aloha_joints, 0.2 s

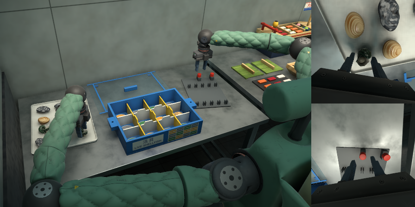R joints 109 36 -108 86 -74 85 -133, 882 -184 91, 0 0 -100, 0 -100 0, 44. L joints 121 81 -119 107 95 -90 82, 658 599 35, 0 0 -100, 84 -54 0, 49. Torso joints 468. Base. Camera -316 689 929, 71 -34 -61, -41 -91 4
[2.119, 1.411, -2.083, 1.864, 1.654, -1.573, 1.434, 0.45, 1.906, 0.623, -1.877, 1.503, -1.300, 1.480, -2.315, 0.40, 0.468, 0.000, 0.000, 0.000]

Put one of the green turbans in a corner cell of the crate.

[2.101, 1.412, -2.085, 1.867, 1.644, -1.553, 1.436, 0.43, 1.906, 0.623, -1.877, 1.504, -1.300, 1.480, -2.315, 0.40, 0.469, 0.000, 0.000, 0.000]
